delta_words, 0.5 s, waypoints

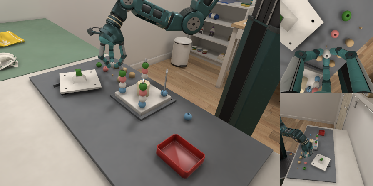R -96 355 739, 0 100 0, 75 0 66, 18, tips 0 -17 151, 16 9 152, -15 8 151. Base. Camera 429, 3 56 83, 100 -5 0

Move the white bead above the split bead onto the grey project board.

R down 8 near 2 tipaway 0 close 14t500509496i485490491m512495494 B500500501
